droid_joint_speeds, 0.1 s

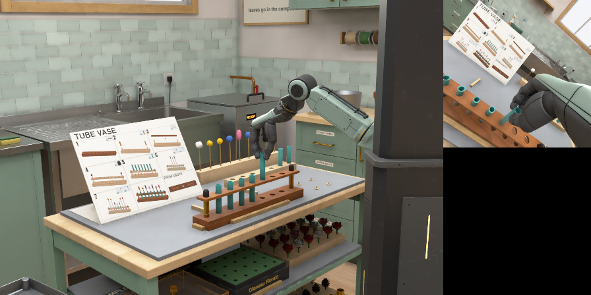R joints -60 -10 131 -10 -81 13, 306 353 192, 5 4 -100, 71 70 7, 8, tips 20 43 149, 31 69 150, 8 71 150, -13 52 67. Torso joints 812. Base. Camera -1382 484 592, 98 0 -22, 0 -100 -1

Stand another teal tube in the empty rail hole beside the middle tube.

[-0.03, -0.05, -0.19, -0.06, 0.15, 0.03, 1.00, 0.000, 0.000, 0.000, 0.000, 0.000, 0.000, 0.000, 0.000, 0.000, 0.000, 0.000, 0.000, -0.001, 0.000, 0.000, 0.00]
